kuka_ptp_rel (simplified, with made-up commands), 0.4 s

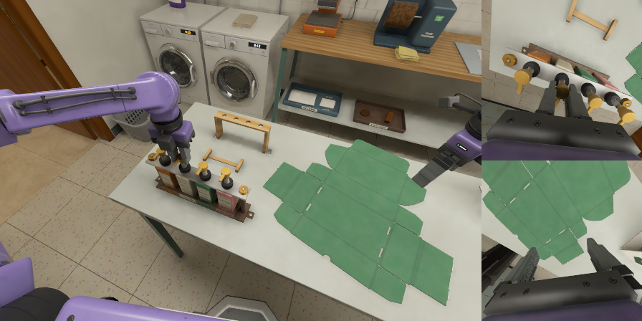R joints 154 68 33 103 75 109 -45, 465 -401 257, 1 0 -100, 55 -84 0, 94. L joints 126 53 56 111 -43 -95 -105, 472 226 198, 1 0 -100, -6 -100 0, 24. Torso joints 801. Base. Camera 124 10 651, 62 8 -78, 13 -99 0

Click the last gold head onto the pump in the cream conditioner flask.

R: PTP_REL {A1 -0.24, A2 -0.24, A3 0.12, A4 -0.23, A5 0.19, A6 -0.10, A7 -0.02}
R: GRIP(94.0)
L: PTP_REL {A1 -0.18, A2 -0.12, A3 -0.15, A4 -0.16, A5 -0.18, A6 0.29, A7 -0.21}
L: GRIP(14.1)
